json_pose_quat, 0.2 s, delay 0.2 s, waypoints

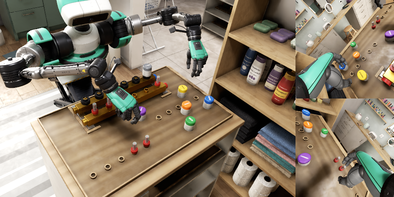R 647 -100 1006, 0 0 -100, 88 47 0, 42, tips 15 18 125, 24 75 125, 6 75 126, -10 40 66, -21 39 59. L 575 307 1023, 0 -1 -100, -94 33 0, 47, tips 15 -16 124, 24 -78 125, 6 -78 125, -10 -40 66, -21 -39 59. Base. Camera 1216 -487 1707, -57 49 -66, 60 80 6
{"right": {"position": [0.647, -0.100, 1.006], "rotation": [0.002, -0.516, -0.857, 0.001], "gripper": 0.042, "thumb": [0.015, 0.018, 0.125], "index": [0.024, 0.075, 0.125], "middle": [0.006, 0.075, 0.126], "ring": [-0.010, 0.040, 0.066], "little": [-0.021, 0.039, 0.059]}, "left": {"position": [0.575, 0.307, 1.023], "rotation": [0.002, 0.578, -0.816, 0.003], "gripper": 0.047, "thumb": [0.015, -0.016, 0.124], "index": [0.024, -0.078, 0.125], "middle": [0.006, -0.078, 0.125], "ring": [-0.010, -0.040, 0.066], "little": [-0.021, -0.039, 0.059]}, "base": [0.000, 0.000, 0.000]}

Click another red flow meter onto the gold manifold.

{"right": {"position": [0.706, -0.106, 0.969], "rotation": [-0.002, -0.499, -0.866, 0.001], "little": [-0.020, 0.038, 0.059]}, "left": {"position": [0.574, 0.306, 1.023], "rotation": [0.003, 0.576, -0.817, 0.003], "gripper": 0.048, "thumb": [0.016, -0.015, 0.124], "index": [0.024, -0.079, 0.125], "little": [-0.021, -0.039, 0.060]}, "base": [0.000, 0.000, 0.001]}
